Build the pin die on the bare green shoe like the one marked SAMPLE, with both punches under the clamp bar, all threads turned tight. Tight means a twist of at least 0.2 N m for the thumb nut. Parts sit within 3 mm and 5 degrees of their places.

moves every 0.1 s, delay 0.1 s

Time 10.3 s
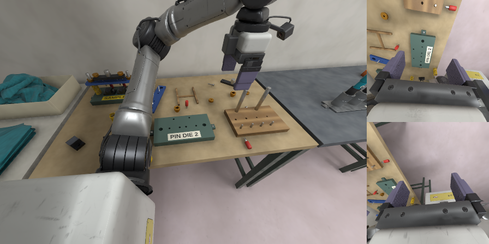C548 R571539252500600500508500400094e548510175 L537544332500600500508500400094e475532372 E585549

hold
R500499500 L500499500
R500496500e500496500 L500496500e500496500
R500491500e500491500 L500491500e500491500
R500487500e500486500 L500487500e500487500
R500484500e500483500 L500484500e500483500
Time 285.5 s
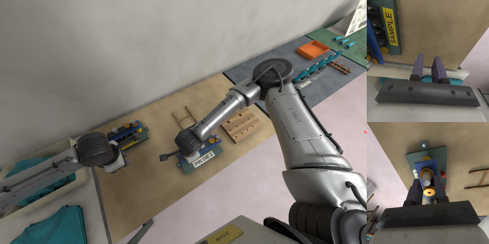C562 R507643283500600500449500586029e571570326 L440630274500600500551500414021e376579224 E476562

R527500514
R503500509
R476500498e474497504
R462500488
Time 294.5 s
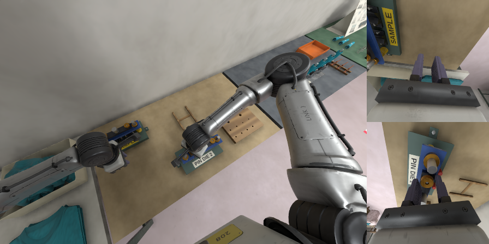C562 R512642287500600500418500557034e578566325 L440629274500600500551500414021e376579224 E476562

hold
R500500500500500500467
R500500500
hold
hold
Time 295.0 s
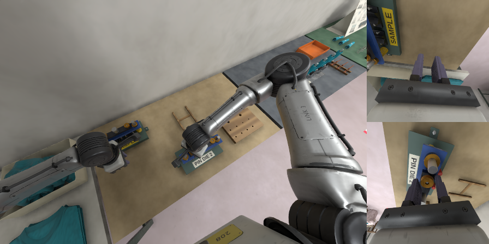C562 R512643287500600500417500556029e578566325 L440629274500600500551500414021e376579224 E476562

R500500500500505500500
R501500499500525500500
R502500498500546500500e505510499
R502500497500556500500
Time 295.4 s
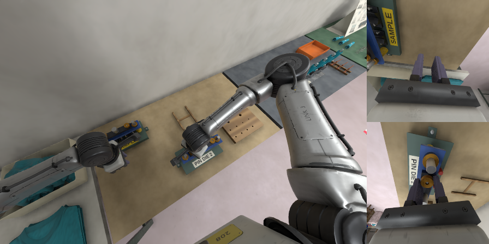C562 R513643287500600500427500568027e578567325 L440629274500600500551500414021e376579224 E476562

R501500496500558500500
R500500496500559500500e504514499
R500500496500554500500e502511499
R500500498500535500500e502508499
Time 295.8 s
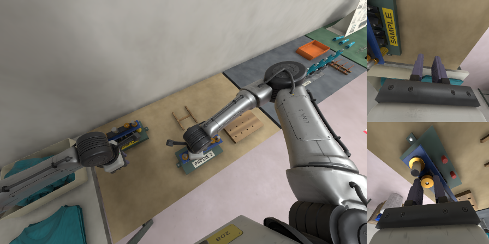C562 R513642286500600500503500600027e581572325 L440629274500600500551500414021e376579223 E476562

R500501499499513500500
hold
R500500499500500500500
hold
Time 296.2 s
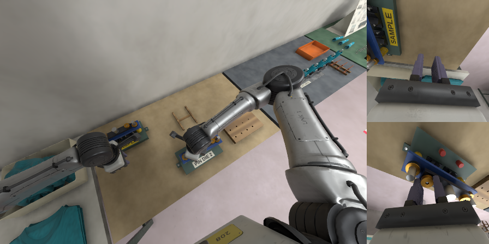C562 R513643285500600500534500594026e581575324 L440630274500600500551500414021e376579223 E476562

hold
R499500499500496500500
R498501498500494500500
R498501499500495500500
hold
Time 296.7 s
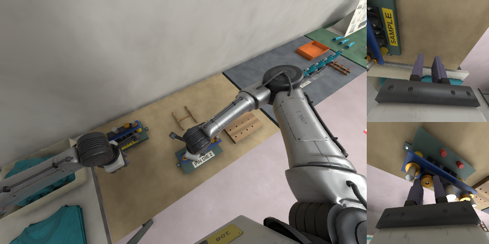C562 R513643285500600500530500595026e581575325 L441630274500600500551500414021e376579224 E476562

hold
R499501499500499500519
hold
hold
hold
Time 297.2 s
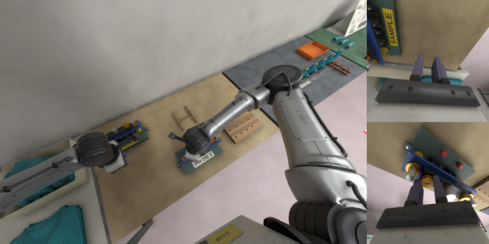C562 R513643285500600500529500596026e580575325 L441630274500600500551500414021e376579223 E476562

R500500500
hold
R500499501500496500500
R500500502500477500500e498492501
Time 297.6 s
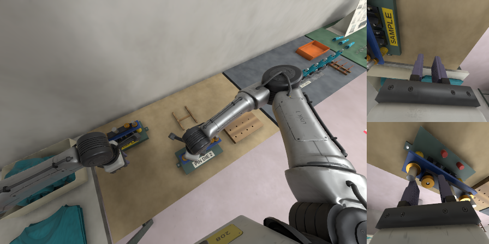C562 R512643285500600500528500596045e580575325 L440630274500600500551500414021e376579223 E476562

R501500504500457500500
R500500504500448500500
R502500504500450500500e499486501
R512500509500469500500
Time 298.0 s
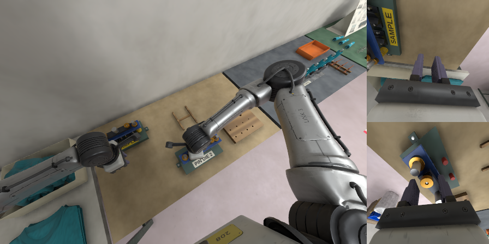C562 R512643286500600500475500597045e579571325 L440629274500600500551500414021e376579223 E476562

R524499516500489500500
R535500521
R539500522
R535500521
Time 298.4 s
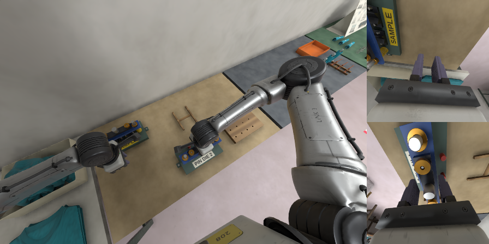C562 R522643292500600500449500586045e592567323 L440629274500600500551500414021e376579223 E476562

R529500517500497500500
R518500509500476500500e520492491
R508500502500454500500e504488498
R502500499500445500500
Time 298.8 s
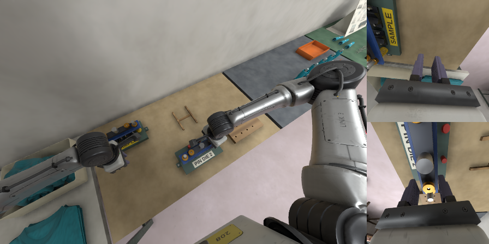C562 R534642299500600500436500577045e608565317 L441629274500600500551500414021e376579223 E476562

R502500499501447500500e502500499
R502501499500466500500e505507498
R501500499500488500500
hold
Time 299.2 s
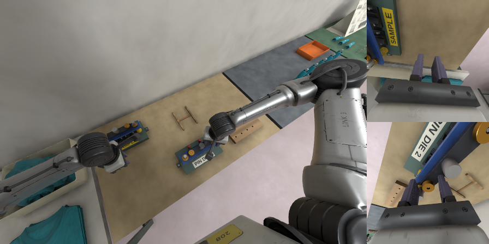C562 R536643299500600500402500518045e609565316 L441630274500600500551500414021e376579224 E476562

hold
R500500499500500500460
R500500499500500500460
R500500500500500500460
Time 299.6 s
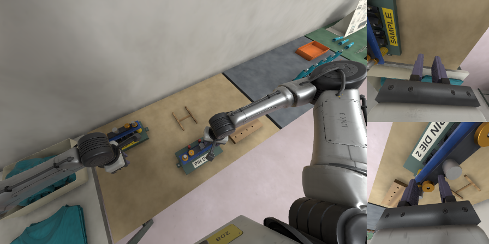C562 R535644299500600500401500516045e609565316 L440630274500600500551500414021e376579223 E476562

hold
R500500500500500500464
R500500500
R500500500500504500500
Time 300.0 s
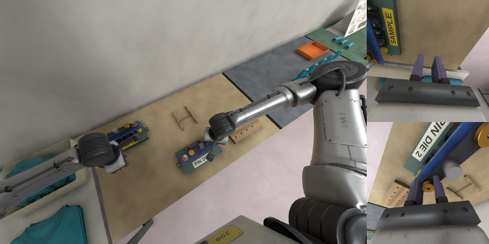C562 R535644299500600500401500516026e609565316 L440630274500600500551500414021e376579223 E476562

R499500501500525500500
R497500501500542500500
R498500501500532500500
hold
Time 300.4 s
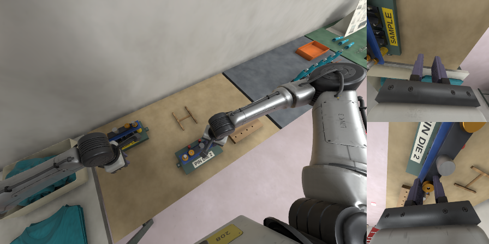C562 R535644299500600500412500548026e609567316 L440630274500600500551500414021e376579224 E476562

R500500501500502500500
hold
hold
hold
R499500501500524500500e500502500
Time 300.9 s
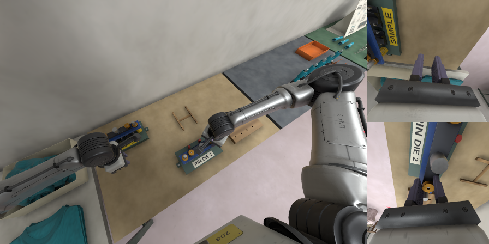C562 R535644299500600500418500557026e609568316 L440630274500600500551500414021e376579224 E476562

R498500502500549500500
R498500503500557500500e501508499
R499500503500557500500
R499500504500558500500e503505499
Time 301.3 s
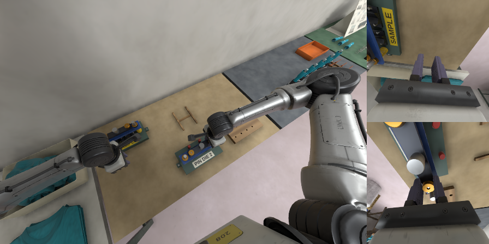C562 R534644300500600500471500596026e609570316 L440631274500600500551500414021e376579224 E476562

R500500504500554500500
R500500502500533500500
R500500501500512500500
hold
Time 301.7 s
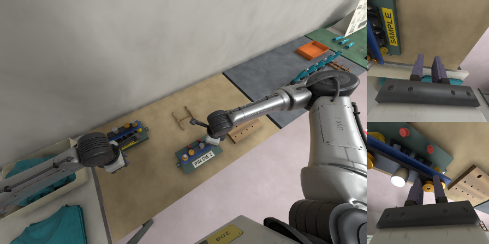C562 R534643301500600500533500595026e610572315 L440630274500600500551500414021e376579224 E476562

hold
R500500500500500500510
R500500500500500500508
hold
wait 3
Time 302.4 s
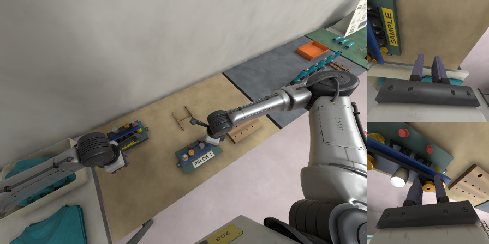C562 R534643301500600500533500594034e610572315 L440630274500600500551500414021e376579224 E476562

R499500499500487500500
R499500498500464500500
R499500497500448500500e497491503
R501500496500443500500
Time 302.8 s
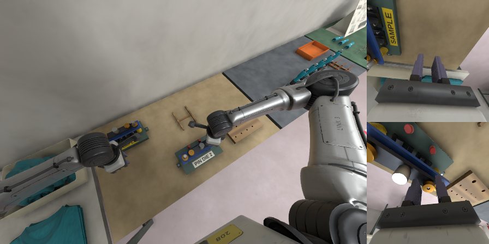C562 R534643301500600500509500600034e610571316 L440630274500600500551500414021e376579224 E476562

R501500497500443500500
R502500497500443500500
R503500498500442500500e499490501
R503500499500442500500
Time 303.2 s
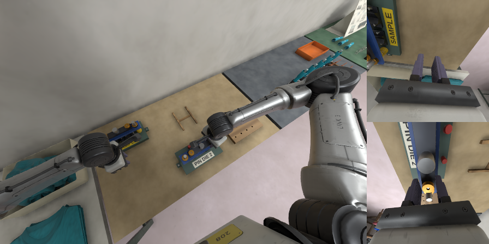C562 R534644299500600500430500571034e609569316 L440631274500600500551500414021e376579223 E476562

R502500499500455500500
R501500499500478500500
hold
hold
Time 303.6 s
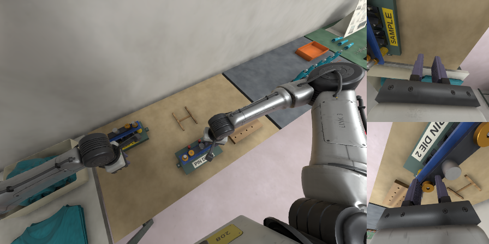C562 R535645299500600500401500516034e608567317 L440631274500600500551500414021e376580223 E476562

R500500500500501500467
hold
hold
hold
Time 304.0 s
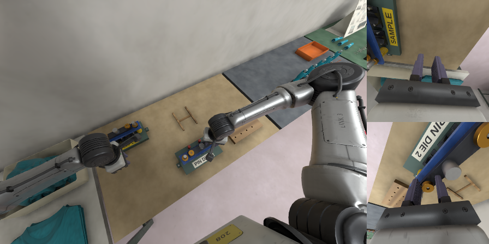C562 R535645299500600500401500517034e608567316 L440631274500600500551500414021e376580223 E476562

hold
hold
R500500501500504500500
R499500501500524500500
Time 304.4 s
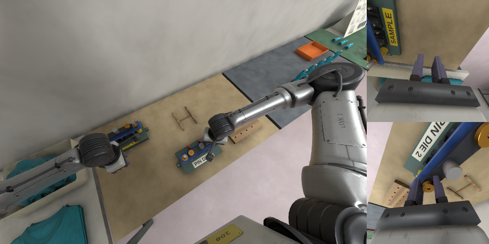C562 R535645299500600500401500517026e608567316 L440631274500600500551500414021e376580223 E476562

R498500502500546500500e501505500
R498500502500556500500
R498500503500558500500
R499500504500558500500e502506499
